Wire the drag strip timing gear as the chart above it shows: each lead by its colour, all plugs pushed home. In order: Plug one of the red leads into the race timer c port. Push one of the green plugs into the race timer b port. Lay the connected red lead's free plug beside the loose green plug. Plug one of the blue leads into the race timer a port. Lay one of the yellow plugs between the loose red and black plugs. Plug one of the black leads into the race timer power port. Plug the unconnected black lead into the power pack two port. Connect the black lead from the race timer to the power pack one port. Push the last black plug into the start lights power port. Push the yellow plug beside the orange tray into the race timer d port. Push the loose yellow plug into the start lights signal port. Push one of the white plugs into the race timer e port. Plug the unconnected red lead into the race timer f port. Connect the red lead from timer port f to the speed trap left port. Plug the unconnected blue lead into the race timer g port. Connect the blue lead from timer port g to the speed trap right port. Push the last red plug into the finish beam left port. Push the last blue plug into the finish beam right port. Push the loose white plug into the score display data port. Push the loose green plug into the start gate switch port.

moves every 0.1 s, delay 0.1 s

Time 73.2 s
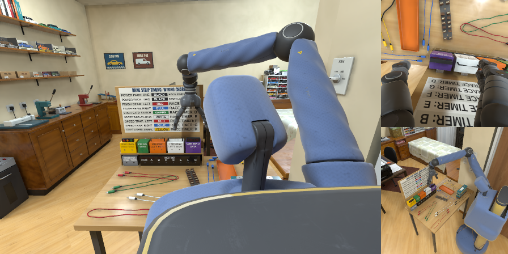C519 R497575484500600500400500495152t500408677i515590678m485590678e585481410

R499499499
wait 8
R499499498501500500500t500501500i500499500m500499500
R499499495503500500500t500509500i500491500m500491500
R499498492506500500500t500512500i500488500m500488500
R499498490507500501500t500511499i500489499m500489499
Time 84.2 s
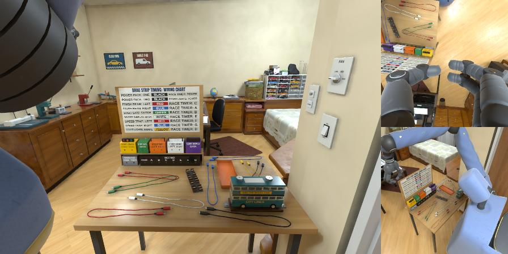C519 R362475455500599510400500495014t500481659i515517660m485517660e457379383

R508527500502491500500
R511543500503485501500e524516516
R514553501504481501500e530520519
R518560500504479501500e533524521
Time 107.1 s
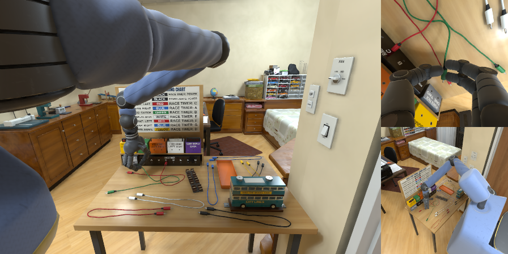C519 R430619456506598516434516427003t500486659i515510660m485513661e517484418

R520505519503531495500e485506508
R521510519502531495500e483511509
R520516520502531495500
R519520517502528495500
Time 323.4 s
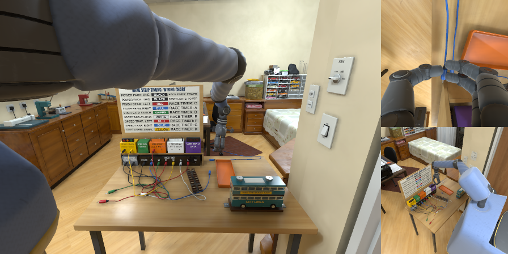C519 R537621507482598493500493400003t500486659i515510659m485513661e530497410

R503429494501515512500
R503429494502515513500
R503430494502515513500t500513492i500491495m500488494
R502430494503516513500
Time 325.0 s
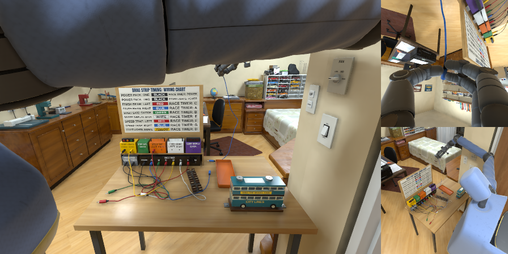C519 R539502503449564558424499434002t500486659i515510659m485513661e579476346

R496431496507508505500e502494493
R494435494505506504500e500491497
R492442491504503502500e499489499
R489452487503501501500
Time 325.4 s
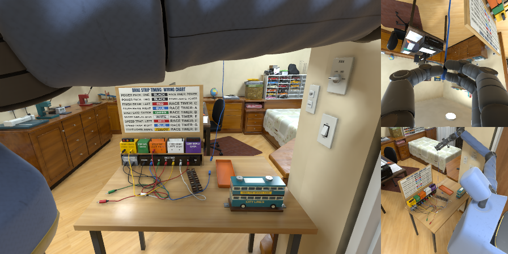C519 R538471501453555569418500443003t500486659i515510659m485513661e580472342

R487460484501499501500
R484471480500497500500
R481481477500495500500
R479489473500495500500
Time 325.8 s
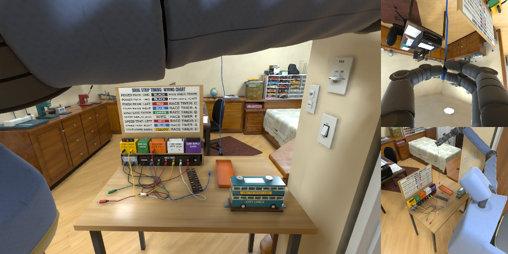C519 R532459494451554569419500442003t500486659i515510659m485513661e580470341

R477494470499494500500
R474497466499493499500
R471499463499492499500
R467499459499492499500
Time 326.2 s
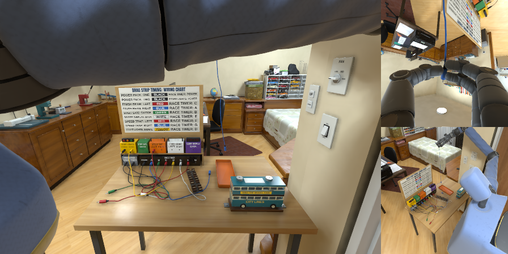C519 R522458482446555564424501435002t500486659i515510659m485513661e582471337

R466498456498491500500
R463498452498490500500e506505482
R461498450499490499500e505505483
R458498447499489499500e505504482
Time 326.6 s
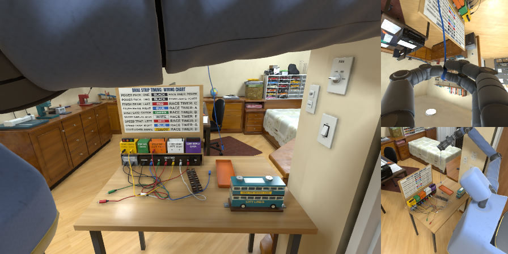C519 R507458463439556557432501427003t500486659i515510659m485513661e584473330

R456499445498488499500e505505484
R457498445498488499500
R457498446498488499500
R459498448499489499500
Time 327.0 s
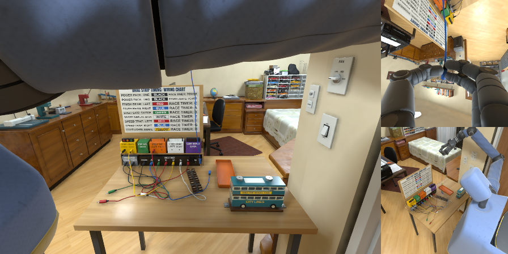C519 R489458441433558546443501418003t500486659i515510659m485513661e586475323

R461498450499490499500
R464498454499490500500
R467498458498490500500
R470498462498491499500
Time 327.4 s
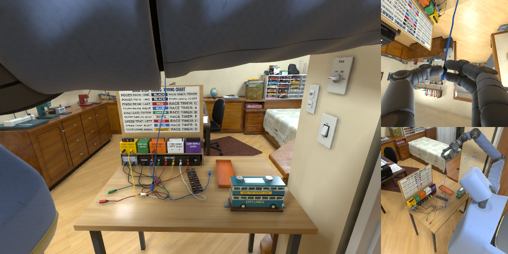C519 R473458421429559537454501411003t500486659i515510659m485513661e587476320

R471498465499492499500
R474499468499493500500
R477500471499494500500
R480501475499494500500
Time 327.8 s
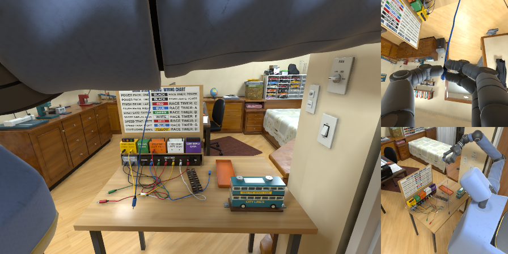C519 R462458407426561529463500407003t500486659i515510659m485513661e587475320

R483503479500495500500
R486504483500496500500
R488505485500497500500
R491504489499498500500
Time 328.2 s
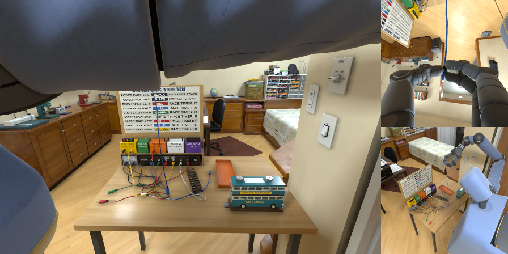C519 R455460399425561525469501405003t500486659i515510659m485513661e587476319

R494503492499498500500
R496501495
hold
hold
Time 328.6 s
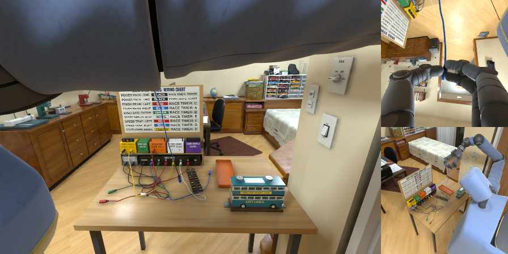C519 R453462396425562523471500404003t500486659i515510659m485513661e587476318

hold
hold
R498498499
hold
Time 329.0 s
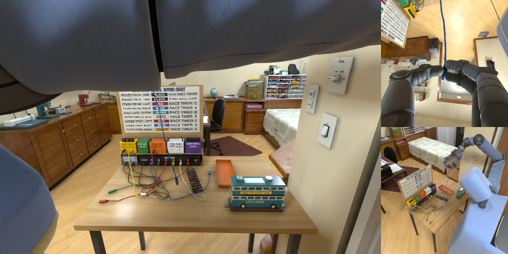C519 R453462396425562523471500404003t500486659i515510659m485513661e587476318

R498499499
hold
hold
hold
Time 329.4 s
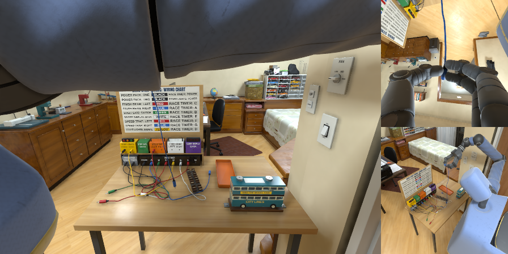C519 R453462397425562523471500404003t500486659i515510659m485513661e587476318

hold
hold
hold
hold
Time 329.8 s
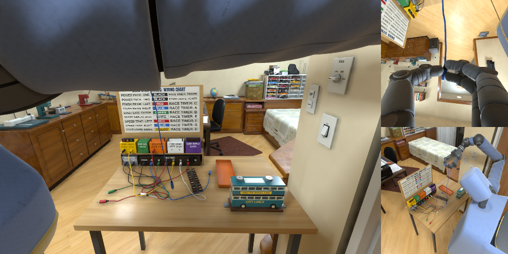C519 R453462397425562523471500404003t500486659i515510659m485513661e587476318

hold
hold
hold
hold
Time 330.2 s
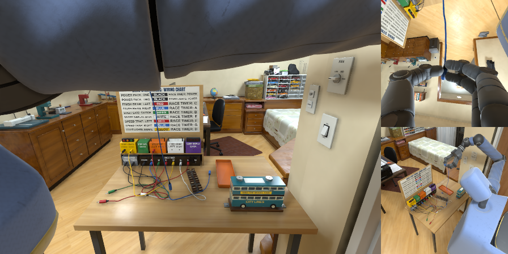C519 R453462397425562523471500404003t500486659i515510659m485513661e587476318

hold
hold
hold
hold
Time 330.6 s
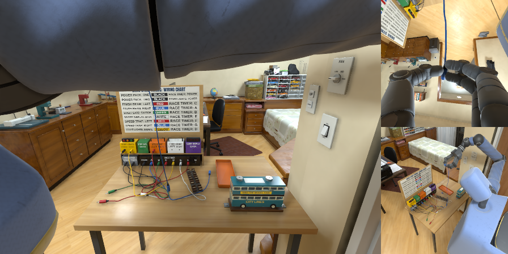C519 R453462397425562523471500404003t500486659i515510659m485513661e587476318

hold
hold
hold
hold
